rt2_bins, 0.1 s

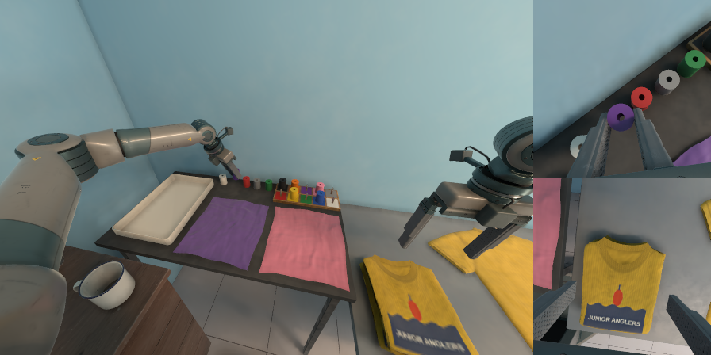R 457 -323 1009, 0 0 -100, 1 -100 0, 128. L 767 290 920, 38 -22 -90, -50 -87 0, 32. Base. Head 11 36. Camera 141 17 1381, 80 16 -58, 20 -98 0

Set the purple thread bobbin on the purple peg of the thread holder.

0 128 128 128 128 128 128 0 128 118 131 128 128 132 201 128 128 128 128 128
